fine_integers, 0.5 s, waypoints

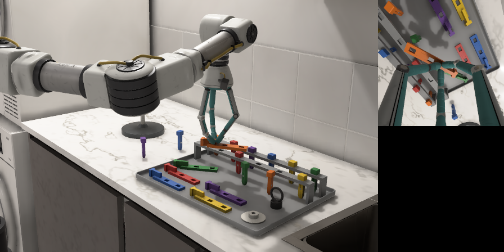R 520 -442 118, 0 0 -100, -54 84 0, 3, tips 0 -6 199, 8 4 199, -8 4 199. Base. Camera -357 -1445 588, 59 75 -31, 79 -62 0
51986,-44245,11795,8832,-30111,37,301,0,-637,19874,764,401,19938,-769,410,19940,0,0,0

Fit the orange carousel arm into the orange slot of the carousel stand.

52596,-33202,13883,19392,-24709,-118,0,0,-37,19674,-368,-55,19466,363,-97,19468,1,2,-1
